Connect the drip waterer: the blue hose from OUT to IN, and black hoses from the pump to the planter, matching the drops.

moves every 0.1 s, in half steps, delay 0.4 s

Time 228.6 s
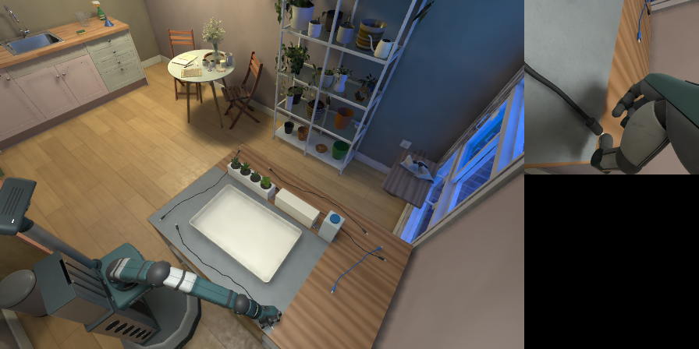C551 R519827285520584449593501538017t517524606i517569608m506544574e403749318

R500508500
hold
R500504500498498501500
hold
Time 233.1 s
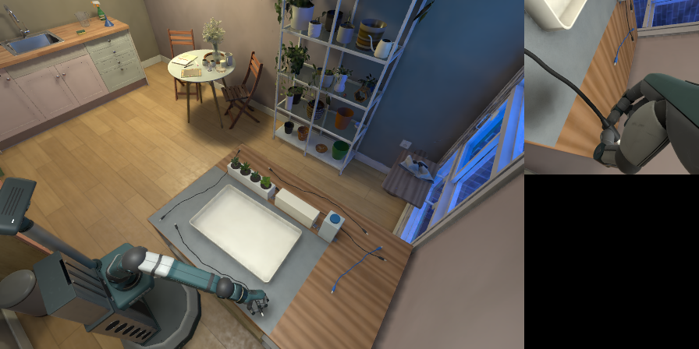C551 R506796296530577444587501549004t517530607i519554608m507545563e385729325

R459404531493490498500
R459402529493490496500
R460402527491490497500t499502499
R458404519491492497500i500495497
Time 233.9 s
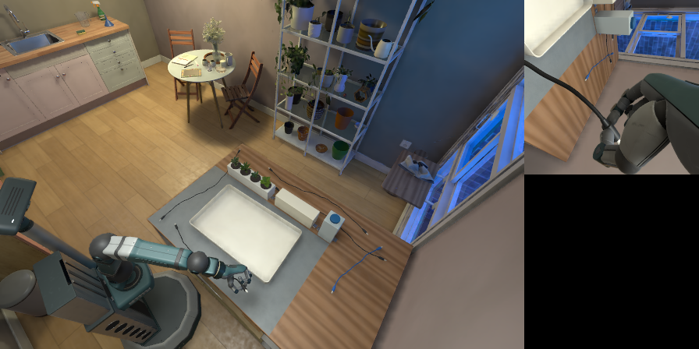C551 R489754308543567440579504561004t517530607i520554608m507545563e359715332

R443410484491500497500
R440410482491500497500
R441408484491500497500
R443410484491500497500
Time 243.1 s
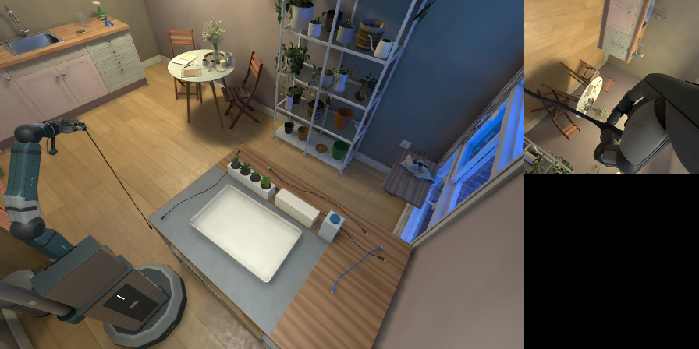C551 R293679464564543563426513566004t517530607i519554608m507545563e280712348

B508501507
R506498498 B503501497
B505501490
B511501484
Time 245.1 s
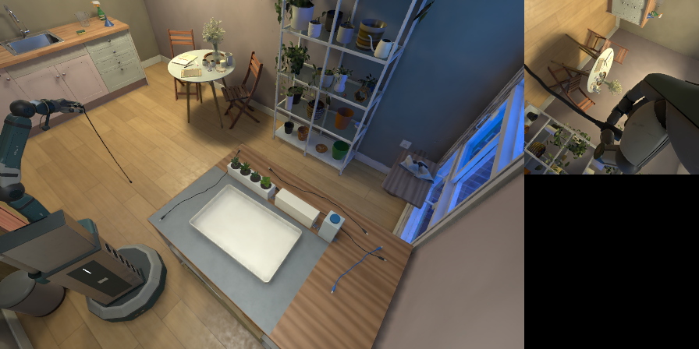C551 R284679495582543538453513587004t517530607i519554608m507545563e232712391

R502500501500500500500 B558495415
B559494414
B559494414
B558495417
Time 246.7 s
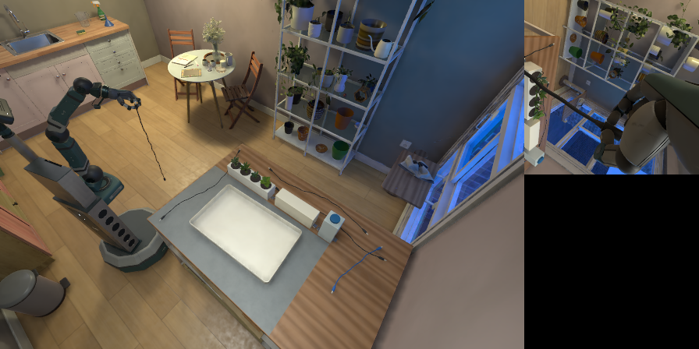C551 R349679498577543453546513588004t517530607i519554608m507545563e233712484

B527498465
B523498471
B519498477
R500500500 B515499483
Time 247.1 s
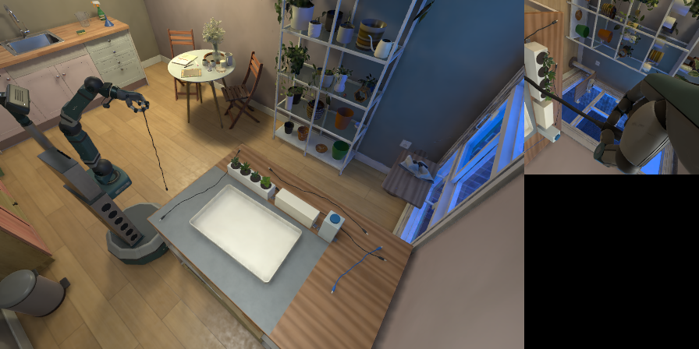C551 R359679492568543441560513579004t517530607i519554608m507545563e243712498

B510499489
R498498501 B506499492
hold
hold
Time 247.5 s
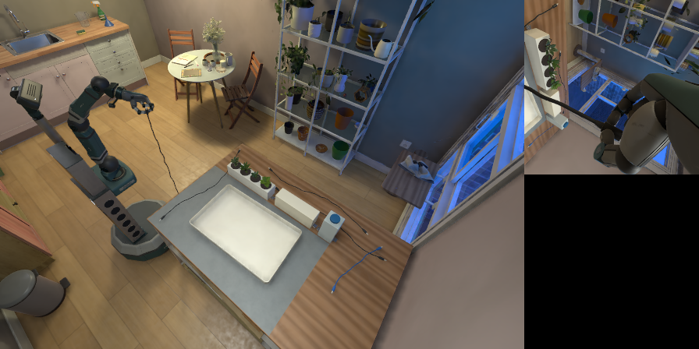C551 R364679489562543435567513573004t517530607i519554608m507545563e250712506

hold
hold
hold
hold
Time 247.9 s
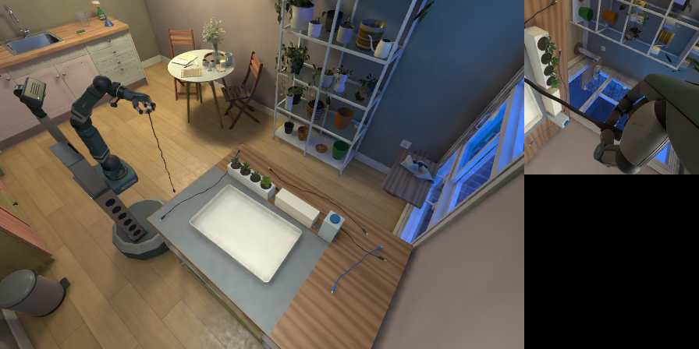C551 R366679489562543434568513572004t517530607i519554608m507545563e252712509

hold
hold
B500500500
hold
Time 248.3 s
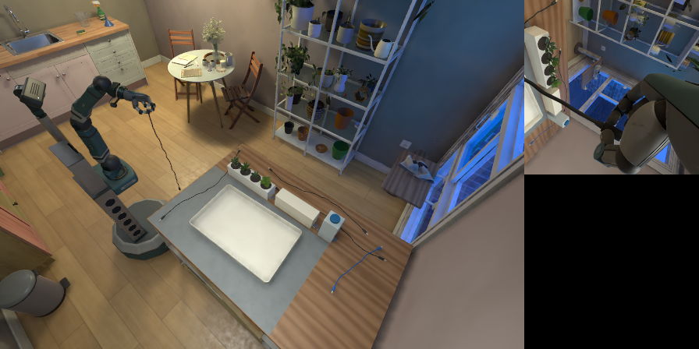C551 R365679489561543434568513572004t517530607i519554608m507545563e252712508

hold
hold
hold
hold
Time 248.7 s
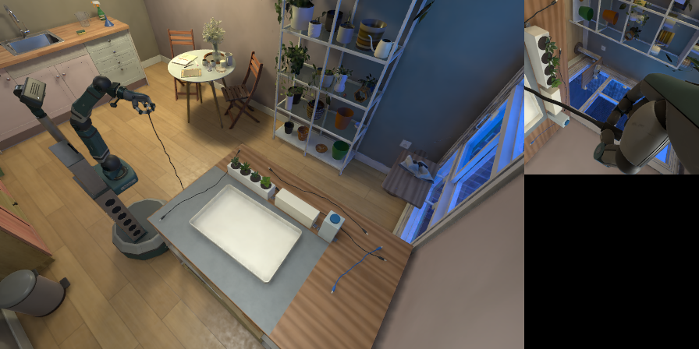C551 R365679489561543434568513572004t517530607i519554608m507545563e252712508

hold
hold
hold
hold
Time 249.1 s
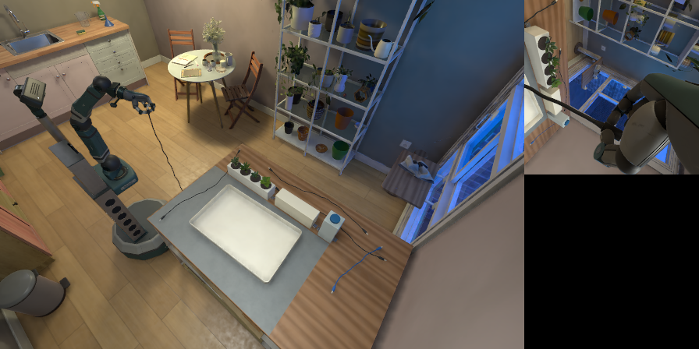C551 R365679489561543434568513572004t517530607i519554608m507545563e252712508

hold
hold
hold
hold
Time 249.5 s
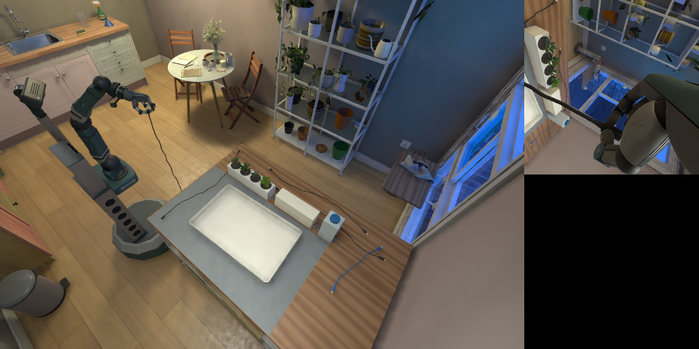C551 R365679489561543434568513572004t517530607i519554608m507545563e252712508

hold
B504500500
B509500500
B515500501
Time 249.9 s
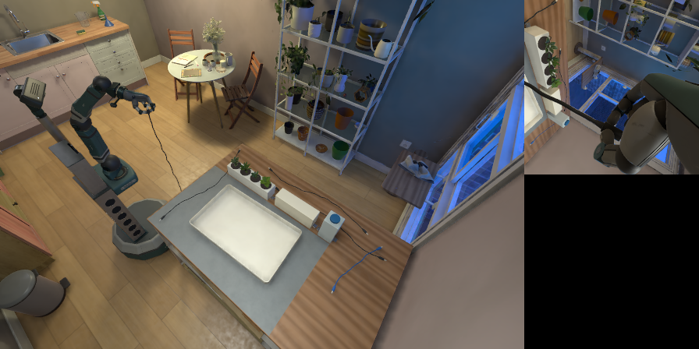C551 R365679489561543434568513572004t517530607i519554608m507545563e252712508

B521500502
B526500503
B531500505
B537501505
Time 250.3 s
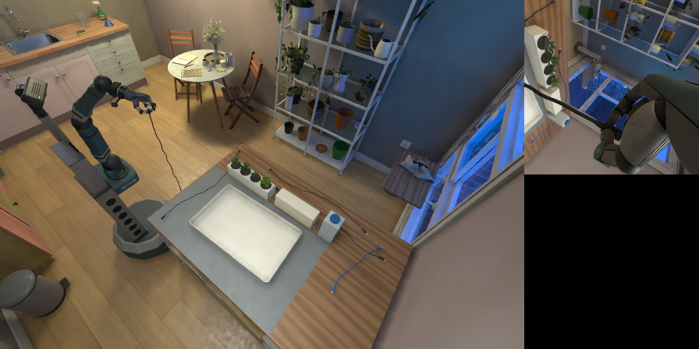C551 R367679490561543433569513571004t517530607i519554608m507545563e253712510

B542501504
B547501502
B551501501
B555501501
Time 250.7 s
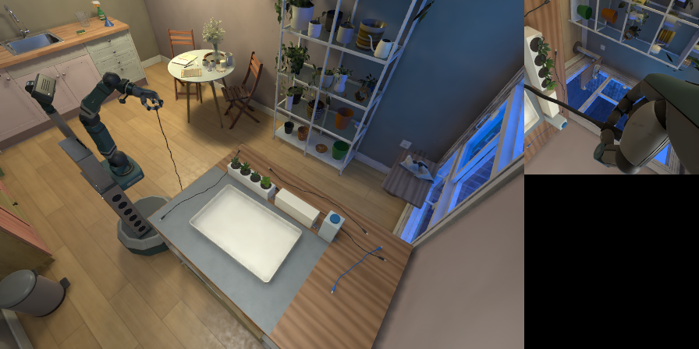C551 R374679498561543433569513571004t517530607i519554608m507545563e260712518

B559501500
B562501498
B565501497
B568501497
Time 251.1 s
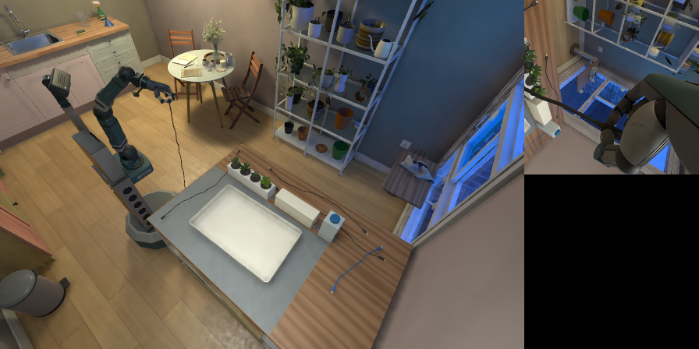C551 R387679515561543433569513571004t517530607i519554608m507545563e272712533

B571500496
B573500495
B573500497
B575500498
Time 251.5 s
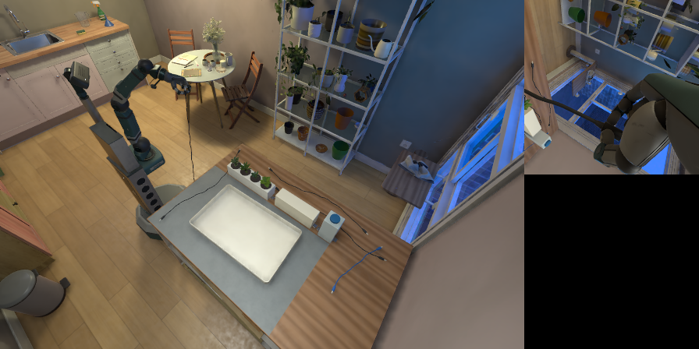C551 R404679535561543433569513571004t517530607i519554608m507545563e289712554

B575500497
B576500497
B575500497
B574500497
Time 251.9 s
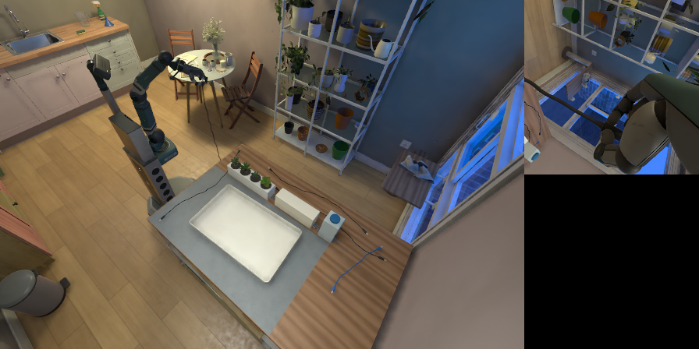C551 R424679559560543433570513570004t517530607i519554608m507545563e308712578

B572500497
B571500497
B570500497
B567500497
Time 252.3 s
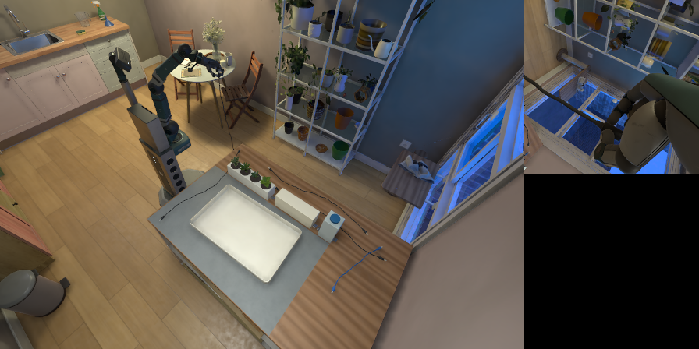C551 R444679583559543432570513570004t517530607i519554608m507545563e329712603

B564500497
B560500498
B556500498
B552500498
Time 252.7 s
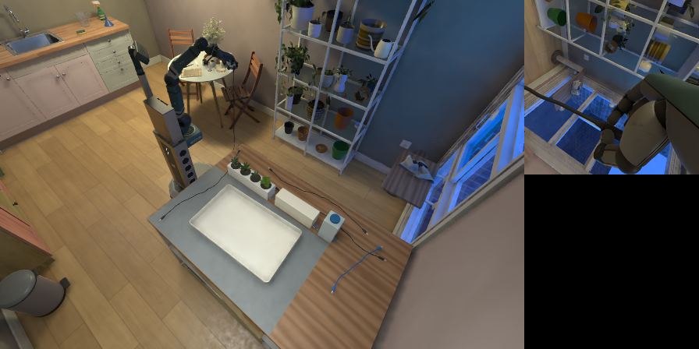C551 R464679605559543432571513569004t517530607i519554608m507545563e349712626

B549500498
B544500498
B539500499
B534500499
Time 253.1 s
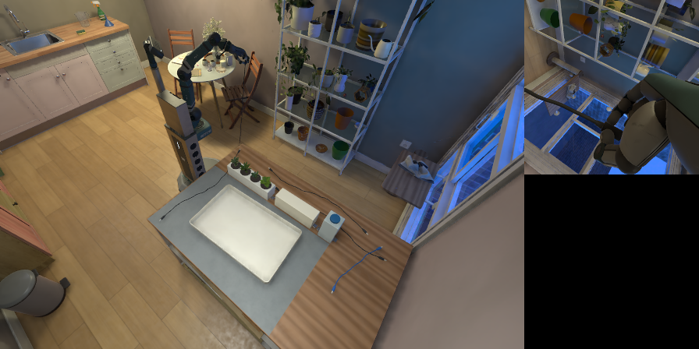C551 R480679624558543431571513569004t517530607i519554608m507545563e366712646

B529500499
B523500499
B517500499
B511500500
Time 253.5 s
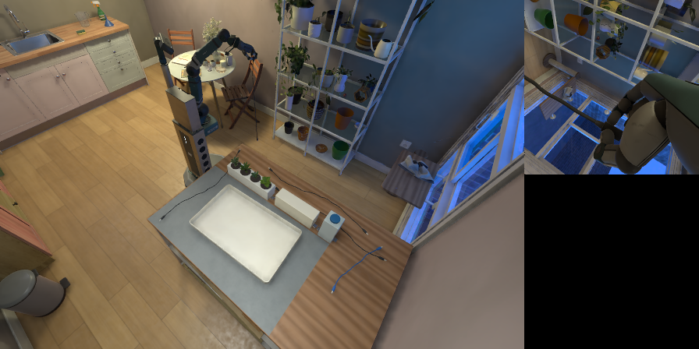C551 R492679637558543431572513569004t517530607i519554608m507545563e378712661

B506500500
B504500498
B508500492
B515500483
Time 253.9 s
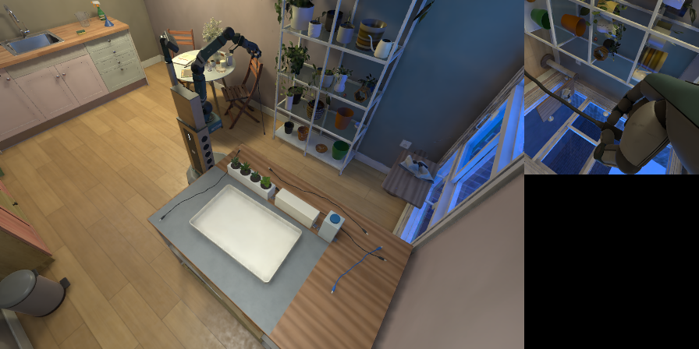C551 R498679644558543431572513568004t517530607i519554608m507545563e385712668

B524500473
B532499464
R502500499 B539498455
B545498449
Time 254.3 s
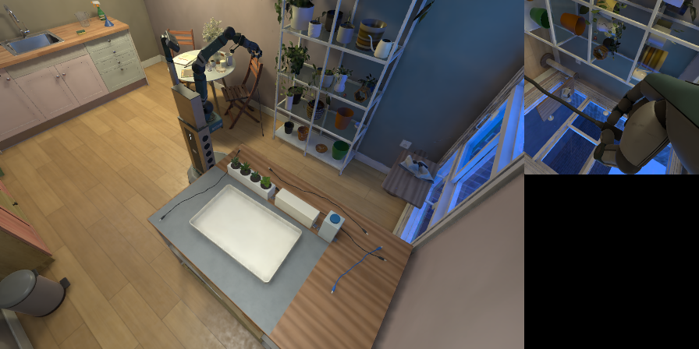C551 R499679644557543430573513567004t517530607i519554608m507545563e387712670

B551497444
B557497438
B562496432
R501502498 B565496428
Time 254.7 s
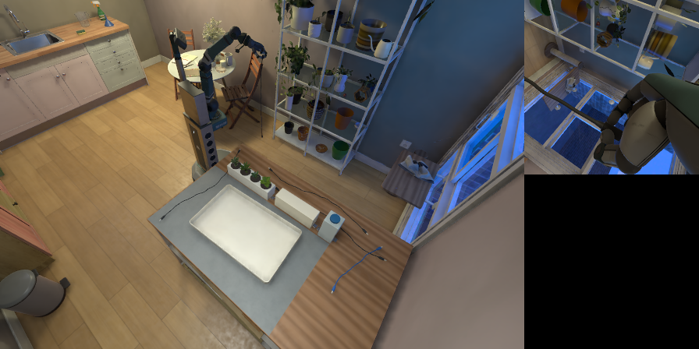C551 R507679640549543424580513558004t517530607i519554608m507545563e397712679

B568495424
B570495422
B572494420
B573494420
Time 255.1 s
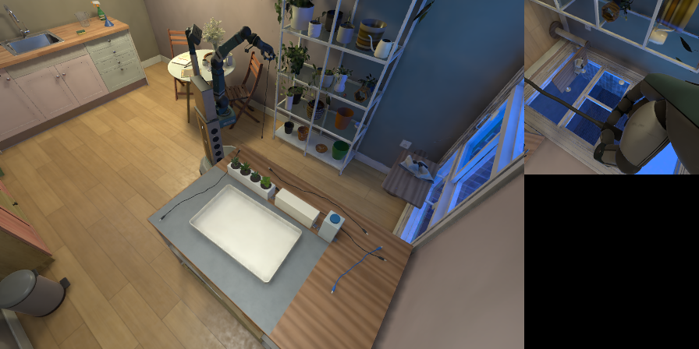C551 R519679633533543416590513542004t517530607i519554608m507545563e418712691

B572495422
B571495424
B568495425
B565495428
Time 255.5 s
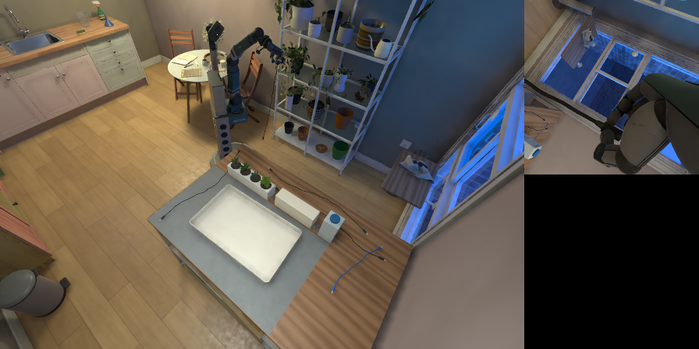C551 R531679620512543410597513519004t517530607i519554608m507545563e446712701

B561496433
B557496439
B552497444
R500498500 B545497450
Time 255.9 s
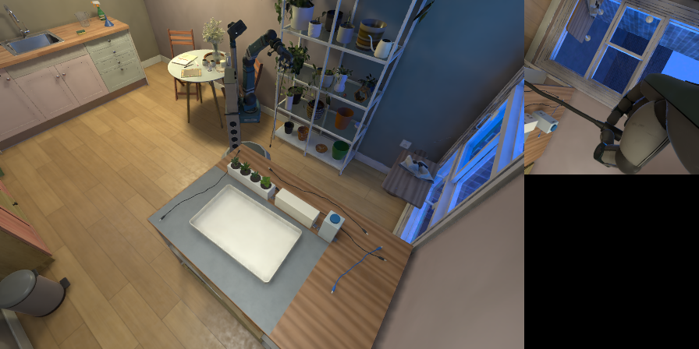C551 R541679606491543410599513496004t517530607i519554608m507545563e477712704

B538498458
B531498466
B524498475
B517499483
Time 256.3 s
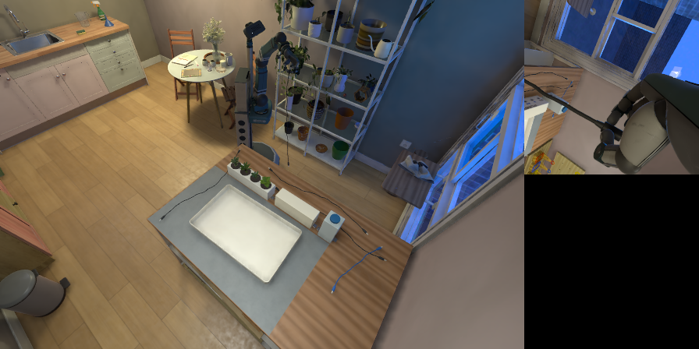C551 R546679593475543413597513478004t517530607i519554608m507545563e502712701

R498500501 B508499493
hold
B500499497
B502499494
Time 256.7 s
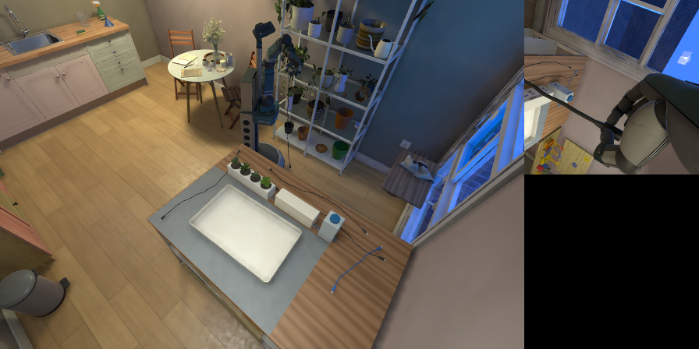C551 R548679586467543416594513469004t517530607i519554608m507545563e516712697

B504499493
B505499494
B505499495
B506499494
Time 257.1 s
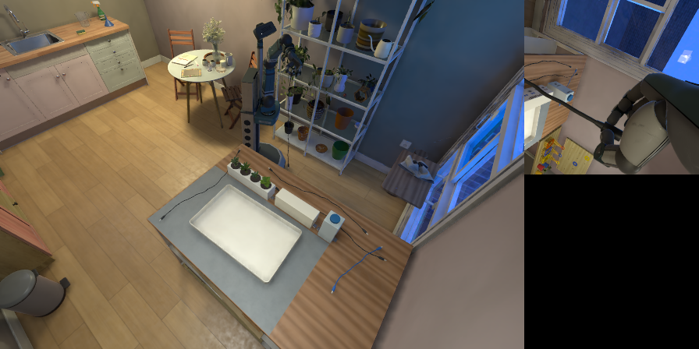C551 R548679586466543416594513469004t517530607i519554608m507545563e518712697

B507499493
B508499492
B508499492
B509499491
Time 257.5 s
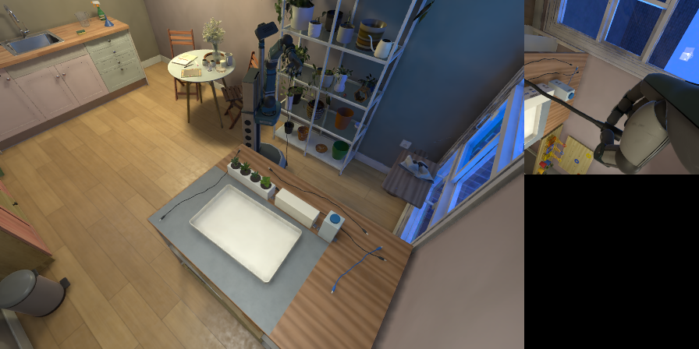C551 R548679585465543417593513467004t517530607i519554608m507545563e519712696

B509499491
B510499491
B510499490
B511499489
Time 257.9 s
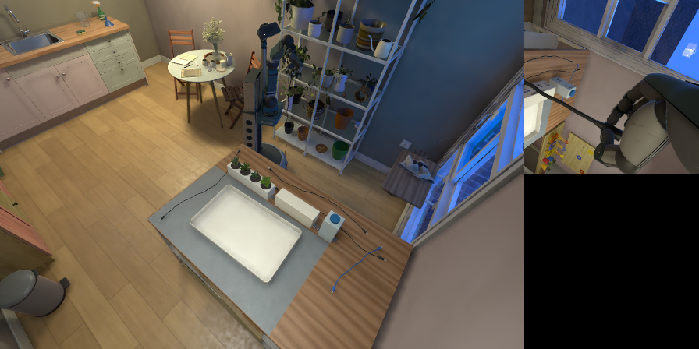C551 R548679583462543418593513464004t517530607i519554608m507545563e522712695

B511499489
B511499490
B511499490
B510499490
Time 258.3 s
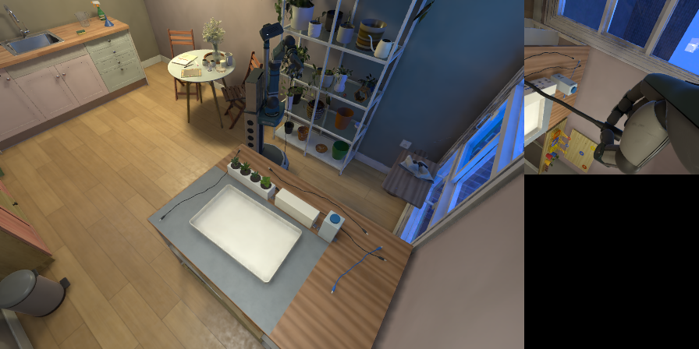C551 R548679580460543419591513461004t517530607i519554608m507545563e526712693

B510499491
B510499491
B510499491
B509499492
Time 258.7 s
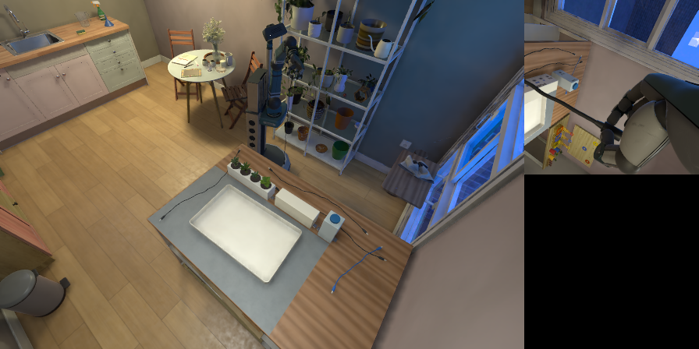C551 R548679577457543421590513458004t517530607i519554608m507545563e531712691

B508499493
B507499493
B506499493
B506499493
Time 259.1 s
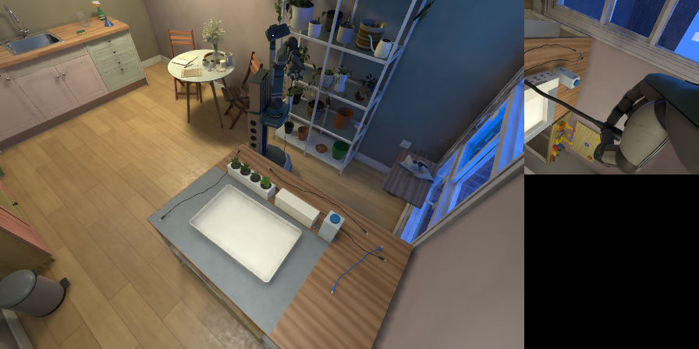C551 R549679575454543422588513455004t517530607i519554608m507545563e535712689

B505499494
B504499495
B503499496
hold
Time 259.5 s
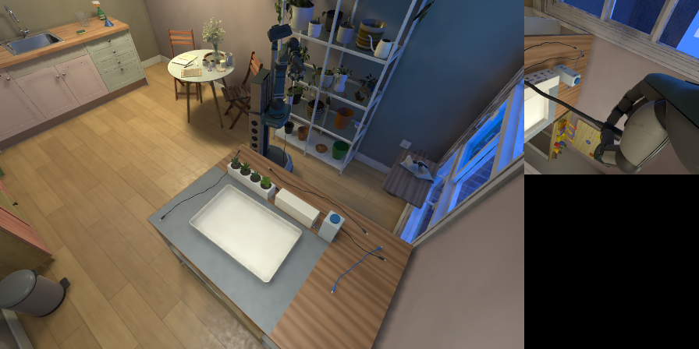C551 R549679573453543423587513453004t517530607i519554608m507545563e538712688

hold
B500499498
B501499497
B501499496
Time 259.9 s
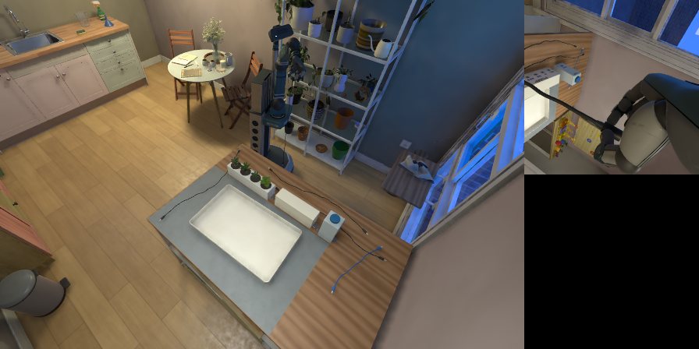C551 R549679572452543424587513452004t517530607i519554608m507545563e539712687

B502499497
B503499496
B504499496
B504499497
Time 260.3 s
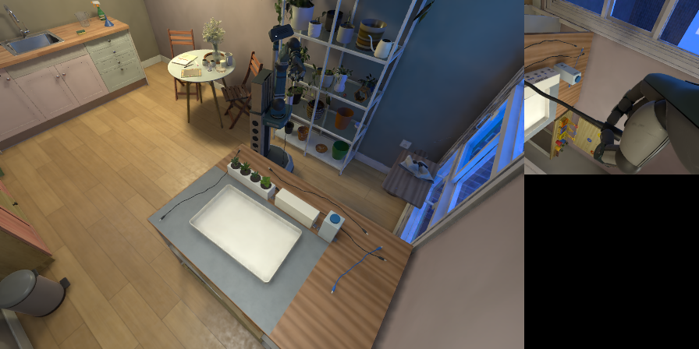C551 R549679572451543424587513452004t517530607i519554608m507545563e540712687

B504499497
B504499496
B505499495
B505499494
